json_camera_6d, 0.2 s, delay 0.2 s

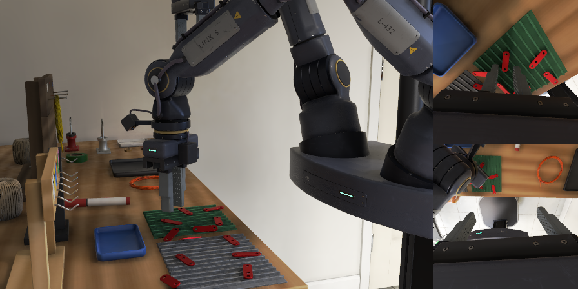R -50 -187 936, 1 98 18, -38 -16 91, 110. L -80 106 863, 1 98 18, 49 -16 86, 26. Camera 303, 0 -98 -18
{"right": {"position": [-0.050, -0.187, 0.936], "rotation": [-0.924, 0.073, -0.375, -0.382, -0.164, 0.909], "gripper": 0.110}, "left": {"position": [-0.080, 0.106, 0.863], "rotation": [-0.874, -0.081, 0.480, 0.486, -0.160, 0.859], "gripper": 0.026}}

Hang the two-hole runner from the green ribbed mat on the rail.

{"right": {"position": [-0.050, -0.187, 0.936], "rotation": [-0.924, 0.072, -0.375, -0.382, -0.165, 0.909], "gripper": 0.110}, "left": {"position": [-0.080, 0.130, 0.867], "rotation": [-0.874, -0.092, 0.478, 0.487, -0.160, 0.859], "gripper": 0.020}}
